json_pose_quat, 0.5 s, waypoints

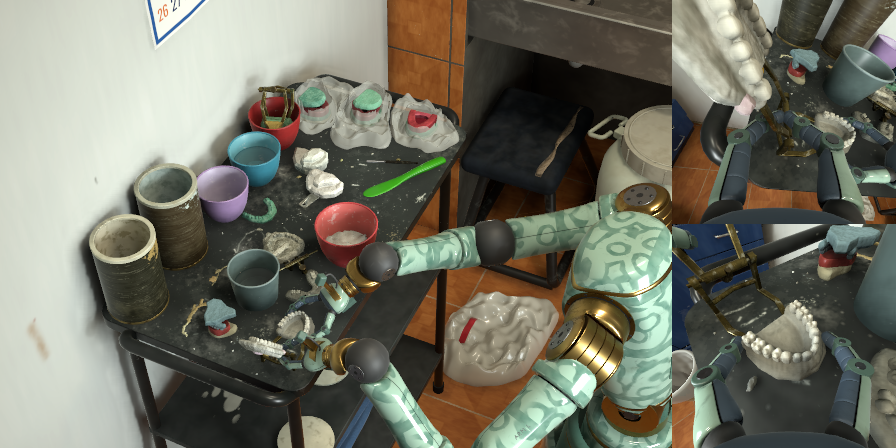R 539 271 860, 51 74 -44, 82 -58 -1, 60, tips 0 -37 97, 0 35 97. L 517 362 910, 91 -6 -40, 3 -97 23, 0, tips 0 4 96, 0 -4 96. Camera -126 1302 2316, 35 -62 -71, -89 -45 -4
{"right": {"position": [0.539, 0.271, 0.860], "rotation": [0.246, -0.754, -0.390, -0.468], "gripper": 0.060, "thumb": [0.000, -0.037, 0.097], "index": [0.000, 0.035, 0.097]}, "left": {"position": [0.517, 0.362, 0.910], "rotation": [0.086, 0.835, 0.076, 0.539], "gripper": 0.000, "thumb": [0.000, 0.004, 0.096], "index": [0.000, -0.004, 0.096]}}

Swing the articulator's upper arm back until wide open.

{"right": {"position": [0.538, 0.271, 0.860], "rotation": [0.247, -0.755, -0.388, -0.467], "gripper": 0.046, "thumb": [0.000, -0.027, 0.097], "index": [0.000, 0.023, 0.097]}, "left": {"position": [0.516, 0.362, 0.910], "rotation": [0.086, 0.834, 0.075, 0.539], "gripper": 0.019, "thumb": [0.000, 0.015, 0.096], "index": [0.000, -0.014, 0.097]}}
